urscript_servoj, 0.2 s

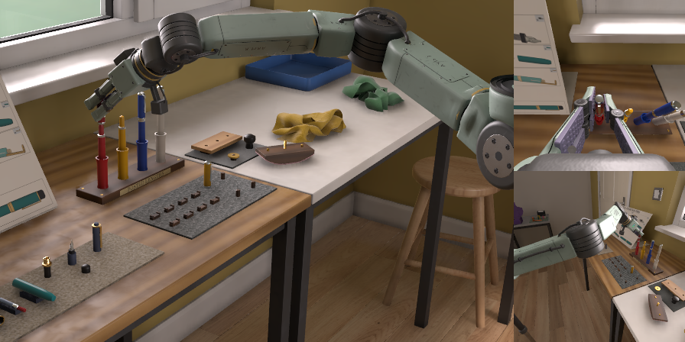R joints 30 107 -94 79 -115 61 -116, 992 97 179, 76 -4 -65, -5 -100 0, 13. Torso joints 572. Base. Camera -15 1311 680, 45 -81 -37, -87 -49 4
servoj([0.5221, 1.8729, -1.6398, 1.3854, -2.0145, 1.0726, -2.0309])
rq_move(228)
set_torso([0.572])
set_base([0.000, 0.000, 0.0000])

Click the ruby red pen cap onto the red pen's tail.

servoj([0.5232, 1.8610, -1.6527, 1.3948, -2.0321, 1.0632, -2.0141])
rq_move(255)
